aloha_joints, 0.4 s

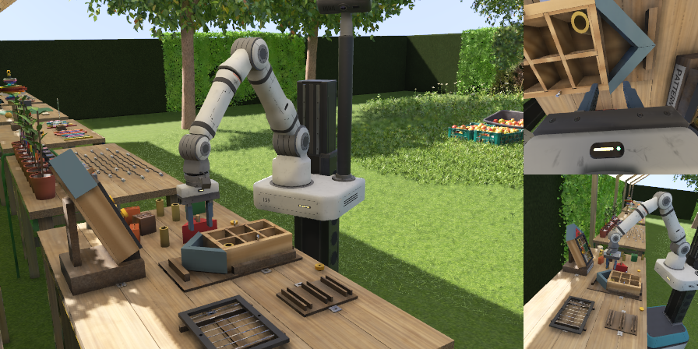R joints 0 34 103 0 44 -61, 592 1 112, -2 0 -100, 88 -48 -1, 45. Torso joints 496. Base. Camera 1599 877 594, -81 -53 -25, -54 84 -2
[-0.002, 0.588, 1.796, 0.003, 0.773, -1.067, 0.41, 0.496, 0.000, 0.000, 0.000]

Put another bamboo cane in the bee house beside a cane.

[0.212, 0.568, 1.818, -0.004, 0.763, -1.218, 0.41, 0.496, 0.000, 0.000, -0.001]
